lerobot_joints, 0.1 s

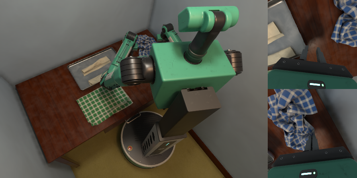R joints 30 5 -24 79 17 -97 22, 656 -125 907, 14 7 -99, 3 -100 -6, 3. L joints 24 17 -32 98 25 -105 28, 560 163 916, 8 0 -100, -9 -100 0, 30. Torso joints 809. Base. Camera -357 369 1996, 47 -15 -87, -16 -98 9
{"right_j1.pos": 30.4, "right_j2.pos": 4.8, "right_j3.pos": -23.7, "right_j4.pos": 79.5, "right_j5.pos": 16.5, "right_j6.pos": -96.5, "right_j7.pos": 22.0, "right_grip.pos": 2, "left_j1.pos": 23.6, "left_j2.pos": 17.1, "left_j3.pos": -31.5, "left_j4.pos": 98.3, "left_j5.pos": 24.9, "left_j6.pos": -104.7, "left_j7.pos": 28.5, "left_grip.pos": 27, "t1.pos": 808.8, "forward.pos": 0.0, "left.pos": 0.0, "turn_left.pos": 0.0}

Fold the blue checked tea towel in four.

{"right_j1.pos": 30.3, "right_j2.pos": 5.4, "right_j3.pos": -23.0, "right_j4.pos": 82.4, "right_j5.pos": 17.0, "right_j6.pos": -96.8, "right_j7.pos": 22.0, "right_grip.pos": 0, "left_j1.pos": 23.6, "left_j2.pos": 17.1, "left_j3.pos": -31.5, "left_j4.pos": 98.3, "left_j5.pos": 24.9, "left_j6.pos": -104.7, "left_j7.pos": 28.5, "left_grip.pos": 27, "t1.pos": 808.8, "forward.pos": 0.0, "left.pos": 0.0, "turn_left.pos": 0.0}
